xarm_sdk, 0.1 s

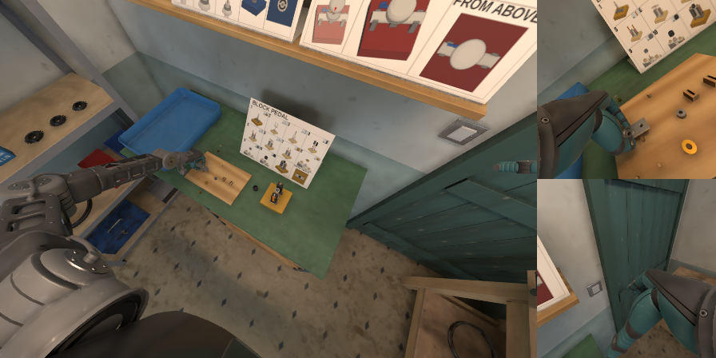R 539 -258 612, 49 29 -82, 50 -87 0, 96, tips 15 -12 123, 21 106 124, 4 106 125, -13 107 122. L 442 571 40, 1 0 -100, -100 2 -1, 9, tips 15 -29 124, 16 -63 126, 7 -44 66, -10 -41 57. Base. Head 31 64. Camera 213 31 845, 38 22 -90, 51 -86 0
right.set_servo_cartesian([539.0, -258.5, 612.3, -179.8, -34.8, 30.0])
right.set_gripper_position(850)
right.move_thumb(14.9, -12.0, 123.1)
right.move_index(21.1, 105.7, 124.2)
right.move_middle(3.9, 106.3, 125.3)
right.move_ring(-12.5, 106.7, 121.6)
left.set_servo_cartesian([441.6, 571.3, 39.5, -179.6, -0.2, -91.0])
left.set_gripper_position(83)
left.move_thumb(14.8, -28.9, 124.3)
left.move_index(15.7, -62.9, 125.6)
left.move_middle(6.8, -43.6, 65.8)
left.move_ring(-9.8, -40.9, 57.1)
base.move(0.0, 0.0, 0.0)
head.move(30.5, 63.9)

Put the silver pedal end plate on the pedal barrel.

right.set_servo_cartesian([539.1, -258.0, 612.3, -179.8, -34.8, 29.9])
left.set_servo_cartesian([444.6, 546.4, 71.5, -179.6, -0.2, -96.0])
left.set_gripper_position(0)
left.move_thumb(15.8, -40.8, 121.4)
left.move_index(17.0, -51.8, 122.3)
left.move_middle(6.8, -43.6, 63.8)
left.move_ring(-9.8, -41.0, 56.7)
